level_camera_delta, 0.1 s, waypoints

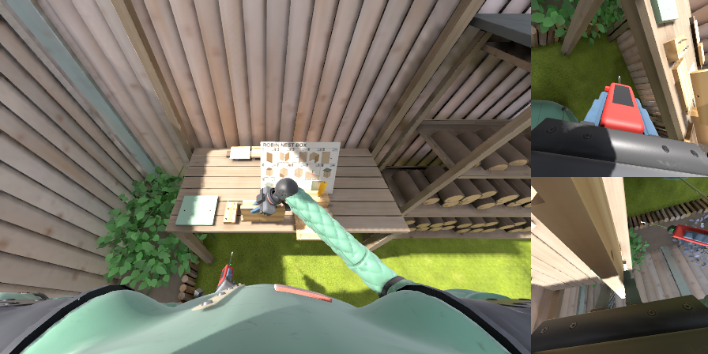R -51 711 374, -63 78 3, 1 4 -100, 16. L -170 880 135, -5 69 73, 61 -56 56, 42. Base. Head 0 52. Camera 1644, 0 79 61, 100 0 0

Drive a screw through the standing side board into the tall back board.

R484506502497500498484 L523494500515501502490 B500500500
